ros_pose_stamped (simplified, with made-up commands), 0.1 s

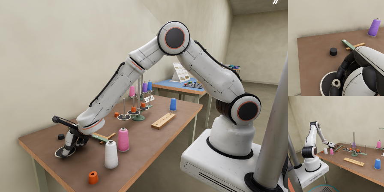R 664 423 3, 29 40 -87, 82 -57 1, 12, tips 25 42 154, 25 88 156, 9 61 105, -14 58 93, -30 55 85. Base. Camera -11 640 458, 62 -73 -27, -76 -65 3
pose: {position: {x: 0.6637, y: 0.4230, z: 0.0031}, orientation: {x: -0.856, y: -0.449, z: -0.228, w: 0.114}}
gripper: {position: 0.0116}
thumb: {thumb_x: 0.0246, thumb_y: 0.0420, thumb_z: 0.1544}
index: {index_x: 0.0248, index_y: 0.0884, index_z: 0.1564}
middle: {middle_x: 0.0091, middle_y: 0.0614, middle_z: 0.1053}
ring: {ring_x: -0.0137, ring_y: 0.0576, ring_z: 0.0935}
little: {little_x: -0.0299, little_y: 0.0551, little_z: 0.0850}
base: {forward: 0.0000, left: 0.0000, turn_left: 0.000}

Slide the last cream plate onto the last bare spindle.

pose: {position: {x: 0.6637, y: 0.4229, z: 0.0031}, orientation: {x: -0.856, y: -0.449, z: -0.228, w: 0.114}}
gripper: {position: 0.0058}
thumb: {thumb_x: 0.0246, thumb_y: 0.0460, thumb_z: 0.1543}
index: {index_x: 0.0258, index_y: 0.0834, index_z: 0.1564}
middle: {middle_x: 0.0091, middle_y: 0.0616, middle_z: 0.1046}
ring: {ring_x: -0.0137, ring_y: 0.0577, ring_z: 0.0928}
little: {little_x: -0.0295, little_y: 0.0551, little_z: 0.0850}
base: {forward: 0.0001, left: 0.0001, turn_left: 0.000}
